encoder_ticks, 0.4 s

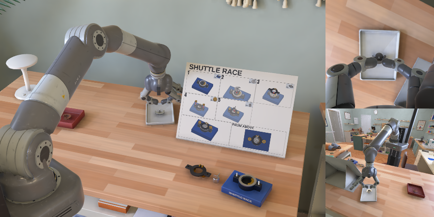R joints -25 64 -16 61 22 51 29, 801 313 58, 22 21 -95, 69 -72 0, 10, tips 0 -18 158, 30 125 157, 0 15 160, -30 125 157. Torso joints 908. Base. Camera -292 -786 1013, 60 59 -54, 69 -73 -3
1762,2775,1862,2743,2300,2626,2383,10,0,-18,158,30,125,157,0,15,160,-30,125,157,908,0,0,2048

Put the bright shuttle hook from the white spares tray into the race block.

1771,2791,1874,2740,2307,2613,2371,9,0,-18,158,30,125,157,0,15,160,-30,124,157,908,0,0,2048
